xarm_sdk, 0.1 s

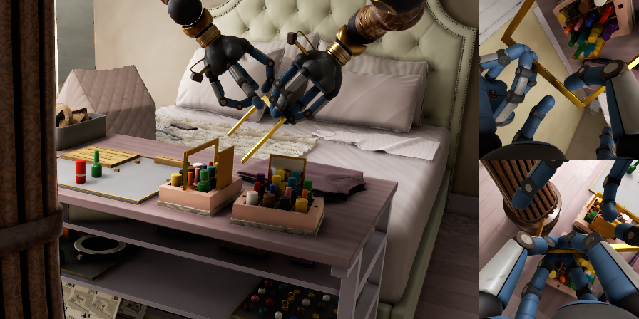R 541 -210 298, -44 47 -76, 90 22 -39, 7, tips 0 -12 177, 11 -2 176, -2 14 177, -14 3 177. L 568 -127 320, 44 -52 -73, -47 56 -69, 29, tips 0 24 163, 138 0 164, -1 -24 163, -139 0 164. Base. Camera -594 -1002 553, 76 60 -26, 63 -77 6
right.set_servo_cartesian([541.5, -209.6, 297.5, -153.0, -31.5, 89.0])
right.set_gripper_position(29)
right.move_thumb(0.0, -12.3, 177.5)
right.move_index(11.2, -1.9, 176.2)
right.move_middle(-2.4, 13.9, 177.3)
right.move_ring(-13.7, 3.0, 177.2)
left.set_servo_cartesian([567.9, -127.3, 319.9, -136.7, 0.0, -139.9])
left.set_gripper_position(125)
left.move_thumb(0.0, 24.1, 162.6)
left.move_index(137.6, -0.1, 163.8)
left.move_middle(-0.5, -24.3, 162.9)
left.move_ring(-139.2, -0.4, 163.6)
base.move(0.0, 0.0, 0.0)

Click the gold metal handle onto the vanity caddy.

right.set_servo_cartesian([555.1, -212.3, 296.9, -158.2, -27.3, 101.0])
right.set_gripper_position(0)
right.move_thumb(-1.0, 15.7, 157.4)
right.move_index(-22.8, 6.1, 148.2)
right.move_middle(2.9, -25.1, 145.3)
right.move_ring(25.3, -7.9, 145.2)
left.set_servo_cartesian([554.4, -86.0, 332.6, -142.4, -0.1, -139.9])
left.set_gripper_position(129)
left.move_thumb(0.0, 24.1, 162.5)
left.move_index(144.6, -0.1, 158.6)
left.move_middle(-0.5, -24.2, 162.9)
left.move_ring(-144.4, -0.5, 158.8)
base.move(0.0, 0.1, 0.0)
